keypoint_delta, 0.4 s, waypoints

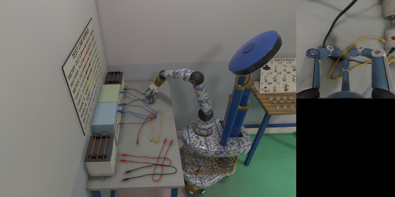R -37 1106 1385, -51 86 -6, -54 -26 80, 23, tips 0 -20 133, 17 10 133, -17 10 133. Base. Camera 1134, -2 63 78, 100 3 0

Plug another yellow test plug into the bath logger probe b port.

R493518504505501491497499496t500500500i500500500m500500500 B500500500
